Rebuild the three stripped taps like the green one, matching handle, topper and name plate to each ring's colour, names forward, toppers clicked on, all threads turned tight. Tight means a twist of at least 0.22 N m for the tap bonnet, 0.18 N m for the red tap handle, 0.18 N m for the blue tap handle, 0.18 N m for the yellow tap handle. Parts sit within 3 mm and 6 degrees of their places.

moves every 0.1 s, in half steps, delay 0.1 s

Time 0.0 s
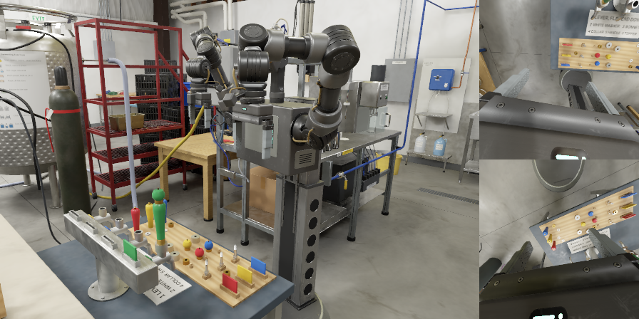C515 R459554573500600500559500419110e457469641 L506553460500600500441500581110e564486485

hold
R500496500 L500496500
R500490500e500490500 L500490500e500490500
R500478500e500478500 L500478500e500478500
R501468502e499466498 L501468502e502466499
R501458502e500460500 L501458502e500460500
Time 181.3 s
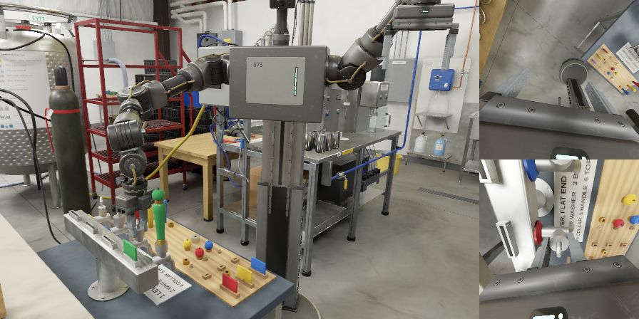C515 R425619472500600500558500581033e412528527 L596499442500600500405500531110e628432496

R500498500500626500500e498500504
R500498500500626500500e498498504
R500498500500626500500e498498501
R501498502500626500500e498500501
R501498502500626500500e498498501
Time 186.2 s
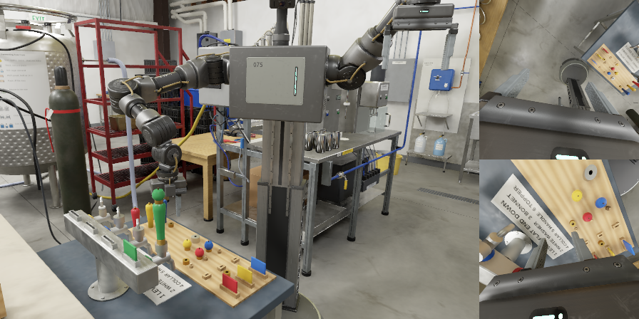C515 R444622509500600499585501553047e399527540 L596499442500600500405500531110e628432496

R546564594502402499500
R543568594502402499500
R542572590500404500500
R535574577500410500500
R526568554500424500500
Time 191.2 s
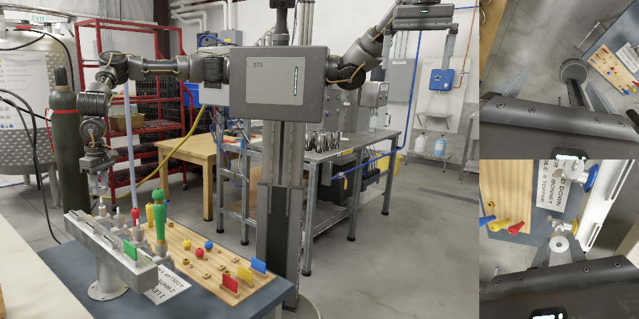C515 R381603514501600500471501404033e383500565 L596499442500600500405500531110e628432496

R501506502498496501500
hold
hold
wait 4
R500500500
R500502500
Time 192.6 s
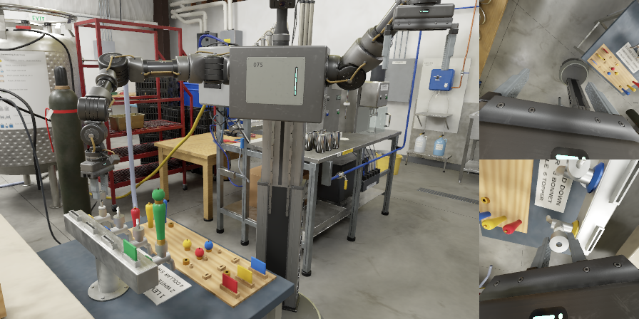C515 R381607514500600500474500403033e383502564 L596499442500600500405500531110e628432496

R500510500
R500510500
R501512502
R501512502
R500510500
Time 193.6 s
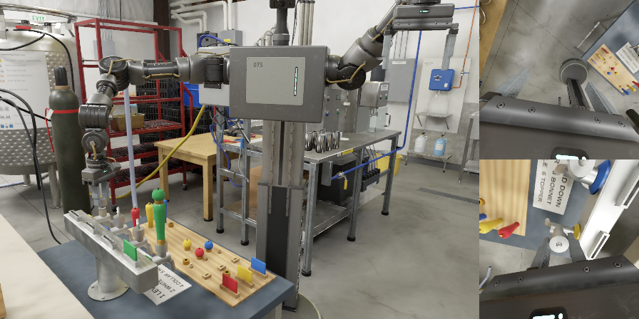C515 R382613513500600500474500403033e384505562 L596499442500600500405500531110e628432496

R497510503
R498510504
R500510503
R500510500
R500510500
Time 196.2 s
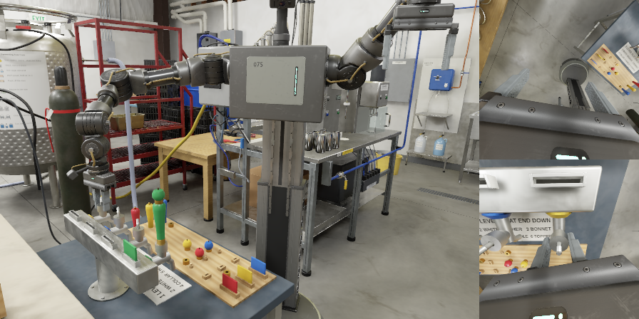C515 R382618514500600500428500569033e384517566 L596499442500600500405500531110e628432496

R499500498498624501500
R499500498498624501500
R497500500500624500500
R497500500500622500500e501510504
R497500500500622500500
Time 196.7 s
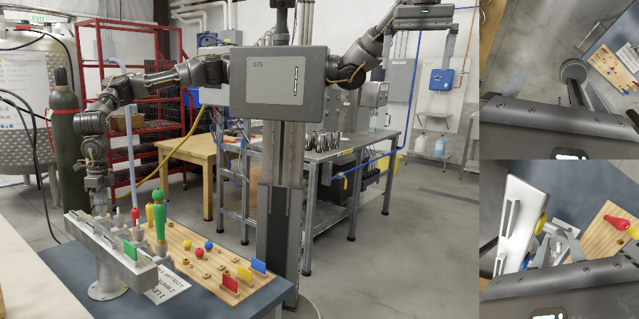C515 R382618514500600500529500596033e384521568 L596499442500600500405500531110e628432496

R497500500500622500500
R497500500500622500500
R498500501500622500500
R498500501500624500500
R498500501500624500500e501508502
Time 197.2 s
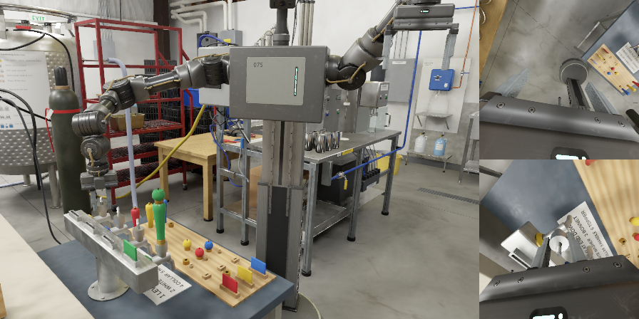C515 R381618514500600500596500529033e385524569 L596499442500600500405500531110e628432496

R500500500500622500500
R500500500500622500500
R500500500500622500500
R500500500500624500500
R500500500500616500500
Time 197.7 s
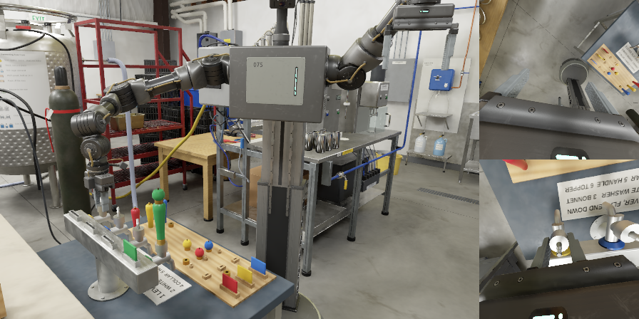C515 R381618514500600500570500429033e385527570 L596499442500600500405500531110e628432496

R500500500500576500500
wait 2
R500500500500500500500
hold
R500500500500500500510
R500500500500500500509
hold
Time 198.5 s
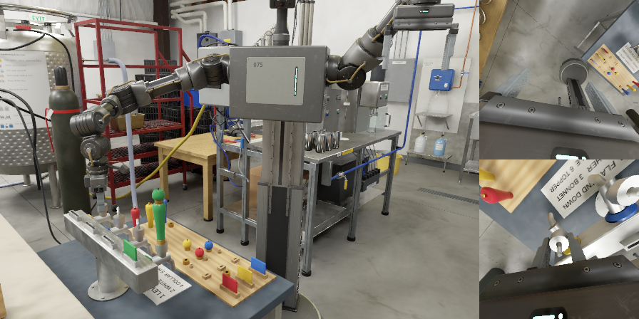C515 R381618514500600500533500405033e386529570 L596499442500600500405500531110e628432496

hold
hold
hold
R500498500500474500500
R500500500500426500500e496486495
R500500500500388500500
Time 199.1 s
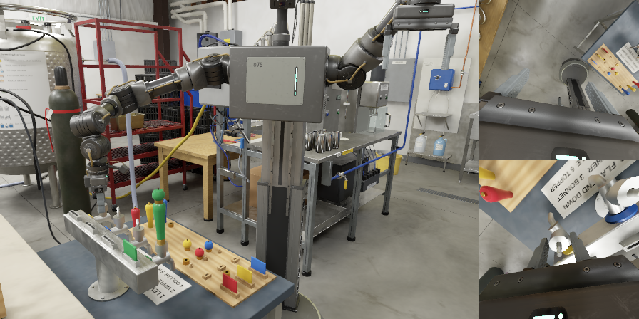C515 R381618514500600500545500411042e386528570 L596499442500600500405500531110e628432496

R500500500500376500500
R501498502500374500500
R500498500500374500500
R500500500500374500500
R500500500500374500500e498484494
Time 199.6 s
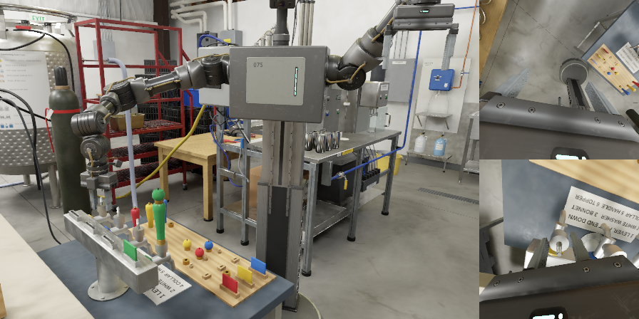C515 R381618514500600500600500499042e385525569 L596499442500600500405500531110e628432496

R501500502500374500500
R500498500500374500500
R500500500500374500500
R500500500500374500500e498480494
R500500500500374500500
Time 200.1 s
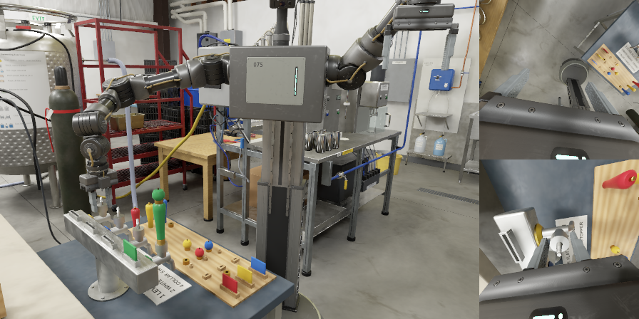C515 R381618514500600500555500584042e384522568 L596499442500600500405500531110e628432496

R500498500498374501500
R502500499500374500500
R500500500500374500500
R500500500500374500500
R500498500500376500500e499480493
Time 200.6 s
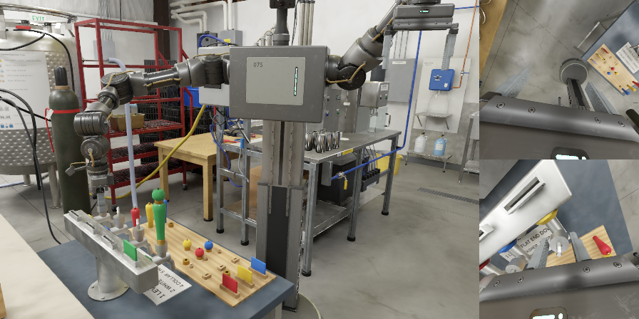C515 R381618514500600500439500579042e384517566 L596499442500600500405500531110e628432496

R501500502500376500500
R500500500500374500500
R500500500500372500500
R500498500500374500500
R500498500500402500460
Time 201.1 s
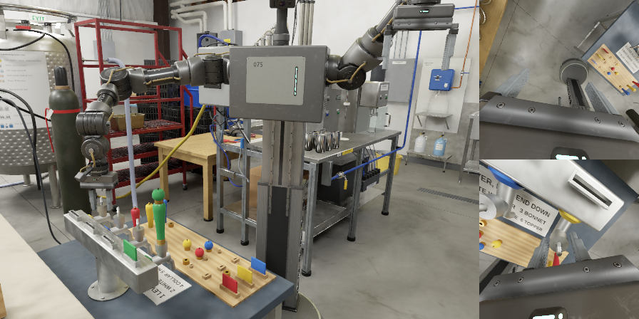C515 R381618514500600500402500479042e384513564 L596499442500600500405500531110e628432496

R501500502500450500460
R500500500500486500460
R500500500500500500462
hold
hold
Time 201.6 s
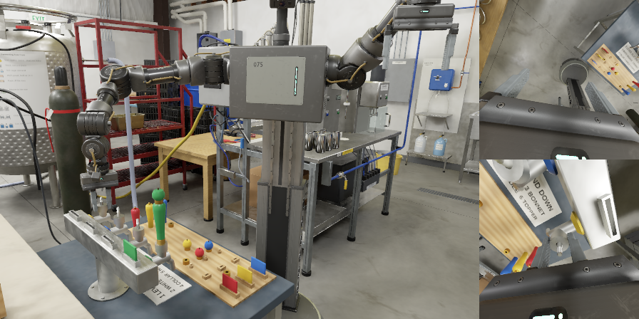C515 R381618514500600500414500448033e384513563 L596499442500600500405500531110e628432496

R498500501500526500500e500498503
R498500501500574500500
R498500501500610500500
R500500500500626500500
R500500500500624500500
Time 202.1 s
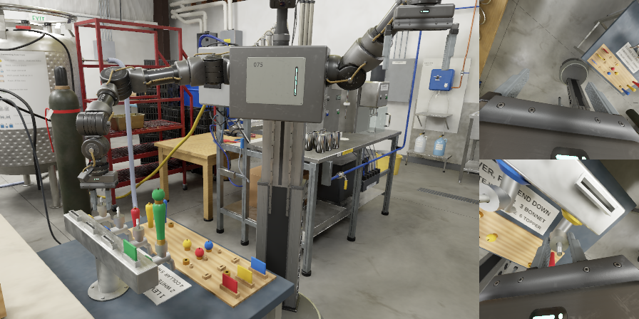C515 R381618514500600500401500513033e384515565 L596499442500600500405500531110e628432496

R500500500500626500500e501512507
R500500500500626500500
R500500500500628500500
R500500500500626500500
R500500500500624500500
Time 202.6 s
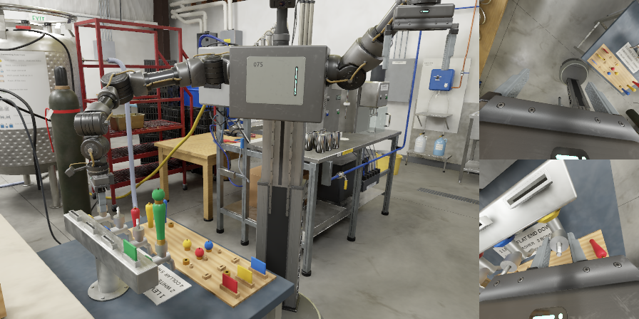C515 R381618514500600500468500595033e384519567 L596499442500600500405500531110e629432496

R500500500500624500500e501510507
R500500500500628500500
R500500500500626500500
R500500500500624500500
R500500500500624500500
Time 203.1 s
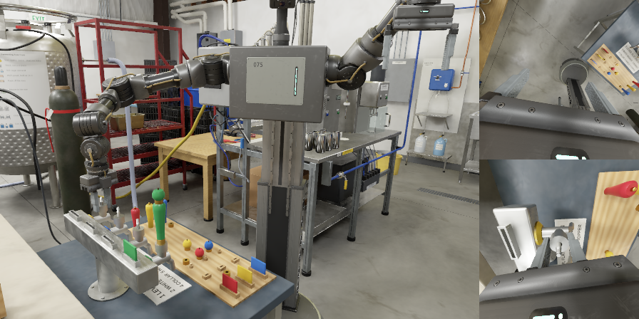C515 R381618514500600500563500577033e384522568 L596499442500600500405500531110e628432496

R500500500500626500500
R500500500500628500500e501510502
R500500500500624500500
R499500498500626500500
R499500498500628500500
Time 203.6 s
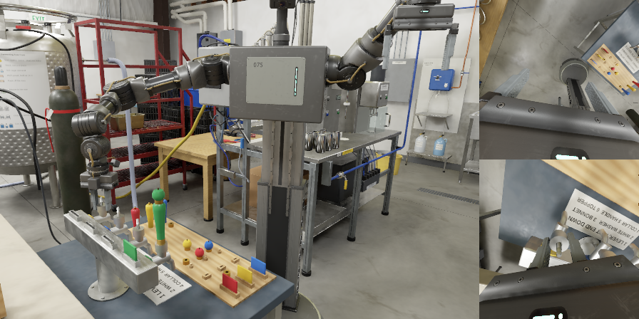C515 R381618514500600500597500478033e385525569 L596499442500600500405500531110e628432496

R499500498500626500500
R499500498500626500500
R499500498500600500500
R497500500500552500500
hold
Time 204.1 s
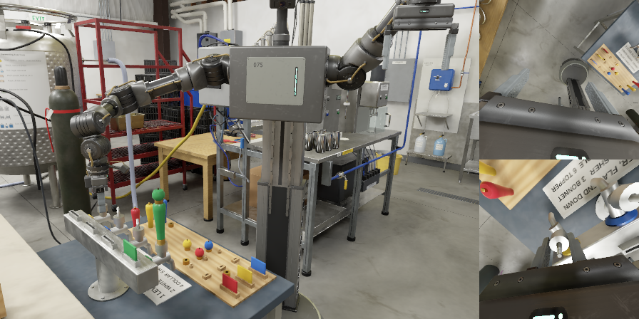C515 R382618514500600500535500406033e386530570 L596499442500600500405500531110e628432496

hold
hold
R497500500500500500510
R497500500500500500509
hold
R498500501500498500500
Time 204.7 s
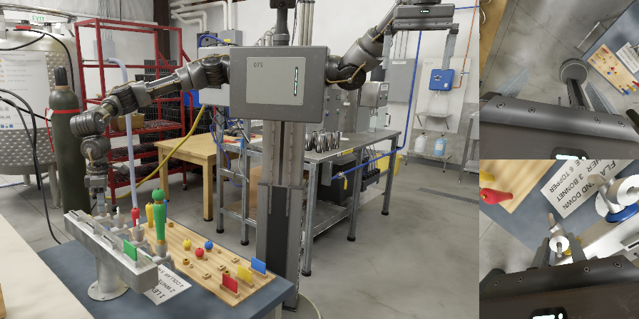C515 R381618514500600500532500405041e386530570 L596499442500600500405500531110e628432496

R500500500500490500500e497490497
R503500500500450500500
R502498499500404500500
R502500499500380500500
R500500500500376500500
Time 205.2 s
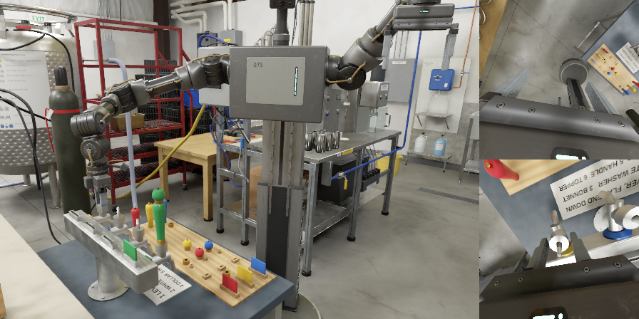C515 R381618514500600500577500437042e385527570 L596499442500600500405500531110e628432496

R500500503500374500500
R500498500500374500500
R500500500500374500500e496480493
R502500499500374500500
R501500502500374500500
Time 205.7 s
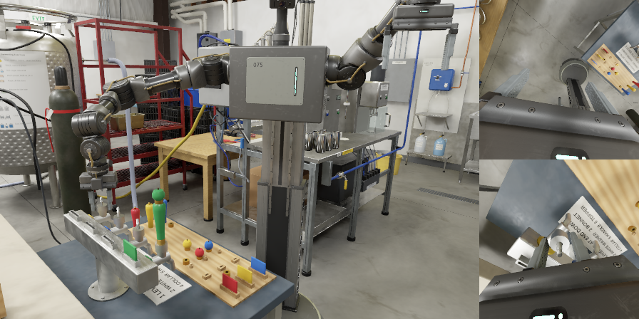C515 R381618514500600500595500532042e385524569 L596499442500600500405500531110e628432496

R500500500500376500500
R500500500500376500500
R500498500498372501500
R500498500498374501500
R498500501500374500500e498480491
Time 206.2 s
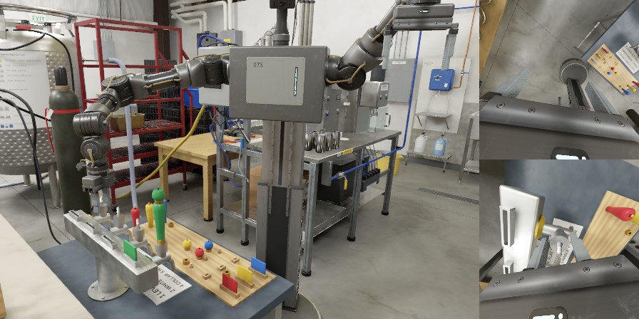C515 R381618514500600500513500599042e384521568 L596499442500600500405500531110e628432496

R500500500500374500500
R500498500500374500500
R502500499500372500500
R500500500500374500500
R500500500500374500500
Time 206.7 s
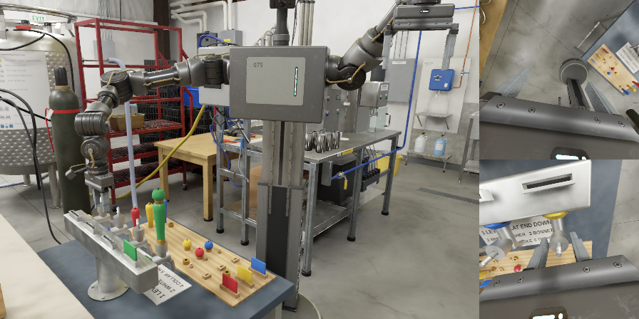C515 R381618514500600500416500555042e384517566 L596499442500600500405500531110e628432496

R501500502500376500500
R500498500500374500500e501478492
R500498500500382500460
R500500500500424500460
R500500500500468500461
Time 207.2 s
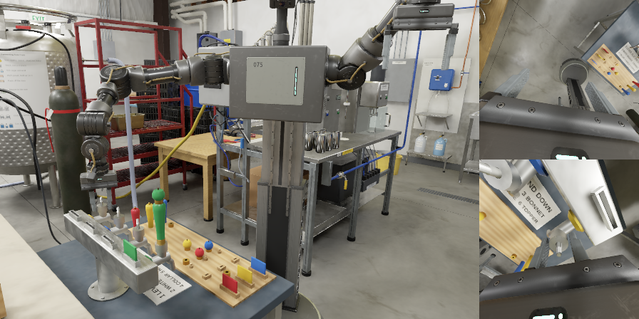C515 R381618514500600500413500451033e384512563 L596499442500600500405500531110e628432496

hold
R498500501500508500500
R498500501500552500500
R498500501500596500500
R498502501500620500500
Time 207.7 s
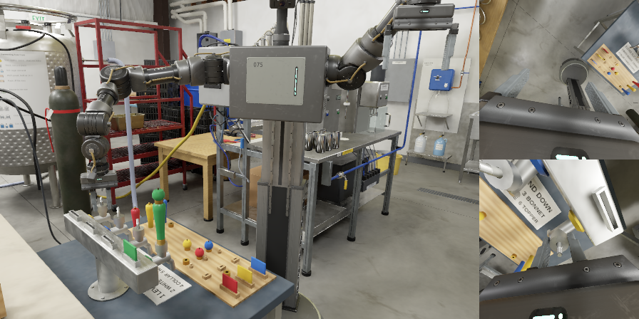C515 R381618514500600500405500469033e384513563 L596499442500600500405500531110e628432496

R498502501500626500500
R500500500500626500500e500512510
R500500500500626500500
R500500500500626500500
R500500500500626500500
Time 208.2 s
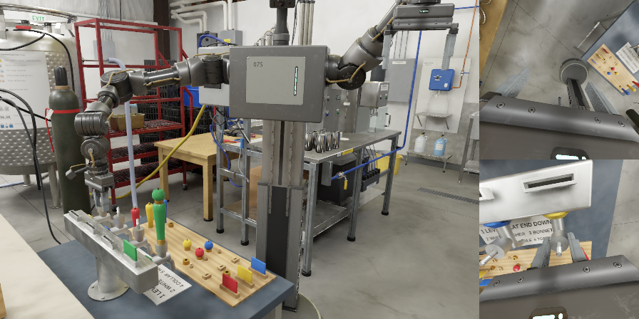C515 R381618514500600500438500579033e384518566 L596499442500600500405500531110e629432496

R500500500500626500500
R500500500500626500500e501510507
R500500500500626500500
R500500500500626500500
R500500500500626500500
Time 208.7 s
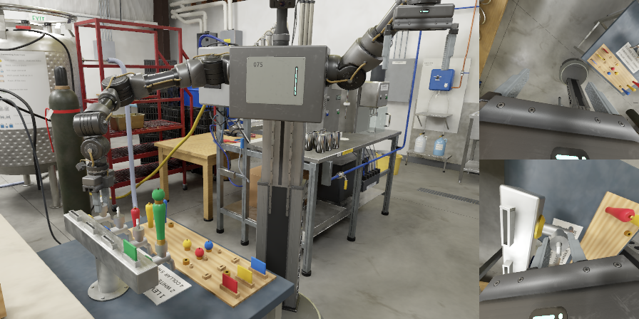C515 R381618514500600500543500590033e384522568 L596499442500600500405500531110e628432496

R500500500500628500500
R500500500500626500500
R500500500500626500500e501510502
R500500500500624500500
R499500498500624500500
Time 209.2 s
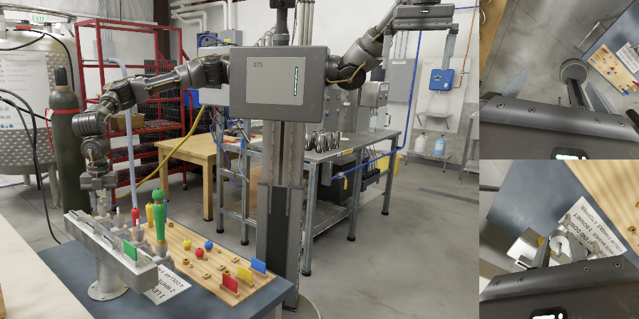C515 R381618514500600500600500500033e385525569 L596499442500600500405500531110e628432496

R499500498500626500500
R499500498500626500500
R499500498500626500500
R499500498500618500500e503508503
R497500500500576500500
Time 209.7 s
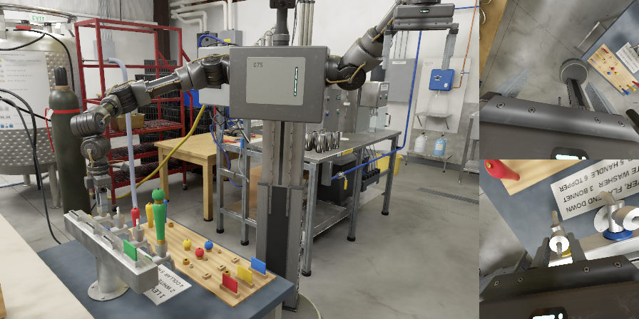C515 R382618514500600500553500415033e386529570 L596499442500600500405500531110e628432496

R497500500500530500500
R497500500500506500500
hold
hold
R500500500
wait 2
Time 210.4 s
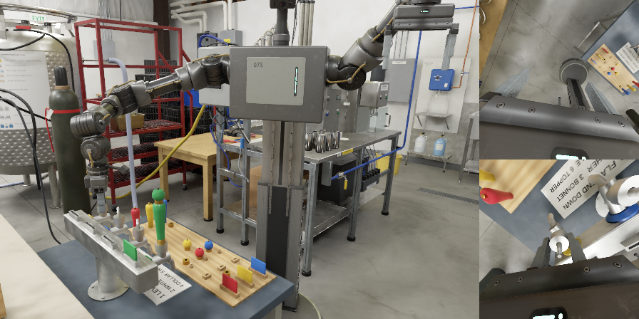C515 R382618514500600500532500405033e386529570 L596499442500600500405500531110e628432496

hold
R500500500500500500500
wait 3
R500500500500500500510
R500500500500500500509
hold
hold
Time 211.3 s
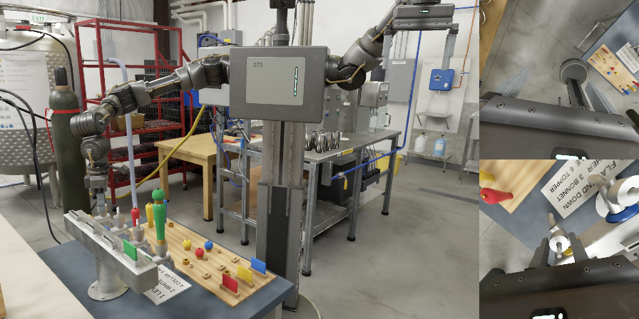C515 R382618514500600500532500405042e386529570 L596499442500600500405500531110e628432496

R500500500500488500500
R500500500500446500500
R498500501500404500500
R500500500500382500500
R500500500500378500500
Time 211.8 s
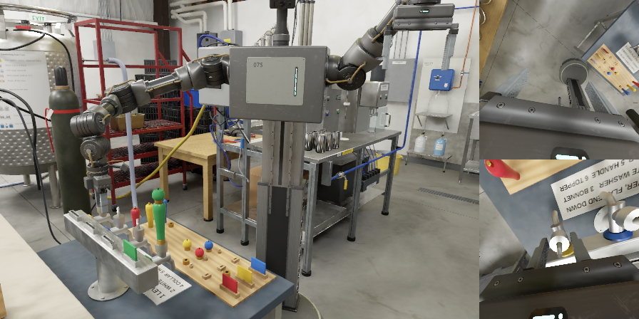C515 R381619514500600500578500438042e386528570 L596499442500600500405500531110e628432496

R500500500500376500500
R499498498500376500500e496480495
R500498500500376500500
R500498500500376500500
R501500502500376500500
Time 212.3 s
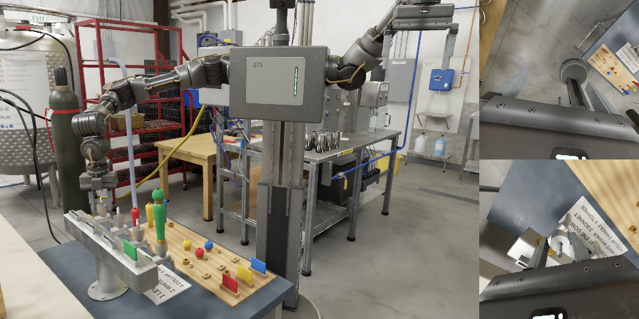C515 R381619514500600500595500532042e385525569 L596499442500600500405500531110e628432496

R500500500500378500500
R500500500500376500500
R500500500500376500500e498482491
R502500499500376500500
R500498500500378500500
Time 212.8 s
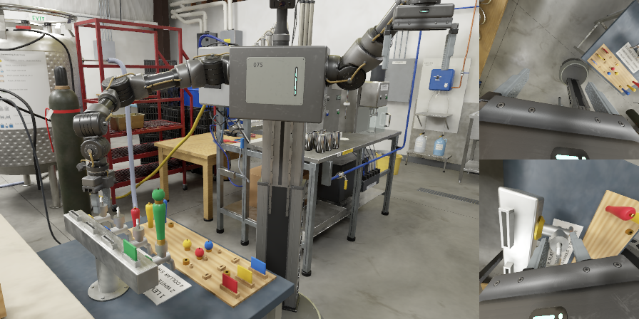C515 R381619514500600500515500599042e384521568 L596499442500600500405500531110e628432496

R500500500500378500500
R500500500500376500500
R502500499500376500500
R501500502500378500500e499480496
R501500502500378500500
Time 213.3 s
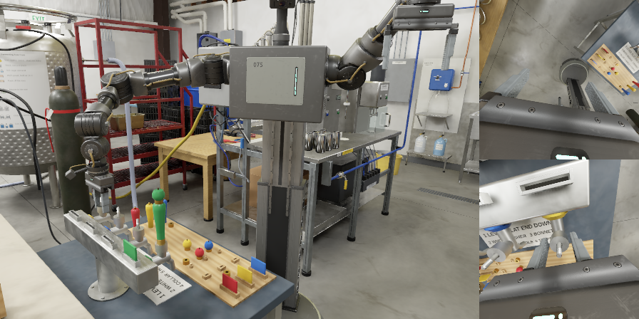C515 R381619514500600500419500559042e384518566 L596499442500600500405500531110e628432496

R500498500500376500500
R500498500500378500500
R498500501500378500500
R500500500500378500500e501480492
R500500500500388500460
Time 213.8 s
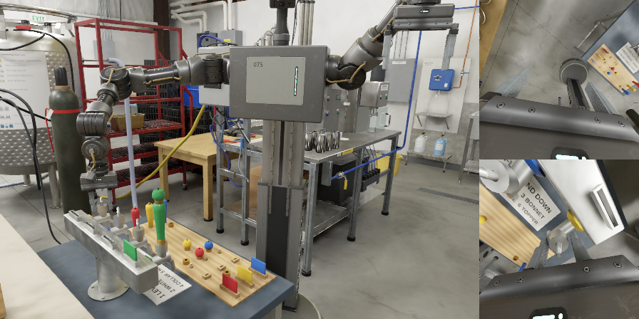C515 R381619514500600500416500445042e384513563 L596499442500600500405500531110e628432496

R500498500500430500460
R500500500500472500460
R500500500500496500467
R500500500500512500500
R500500500500556500500
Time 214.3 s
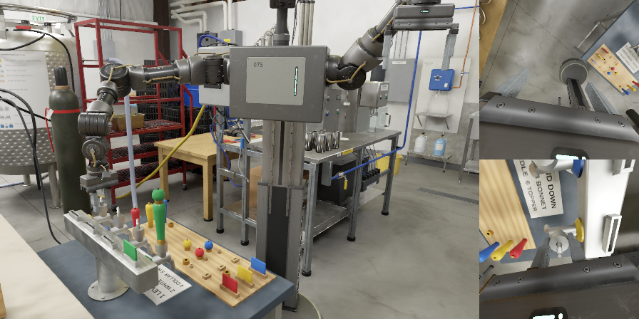C515 R381619514500600500437500422033e384511562 L596499442500600500405500531110e628432496

R500500500500600500500
R500500500500622500500
R500500500500626500500
R500500500500626500500e499512506
R500500500500626500500
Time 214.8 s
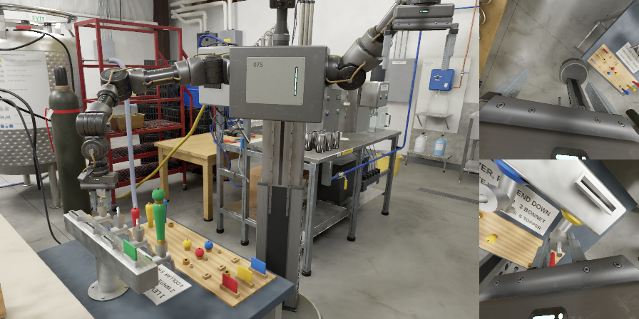C515 R381619514500600500401500514033e384515565 L596499442500600500405500531110e628432496

R500500500500626500500
R499500498500626500500
R499500498498626501500
R499500498498626501500
R499500498500626500500
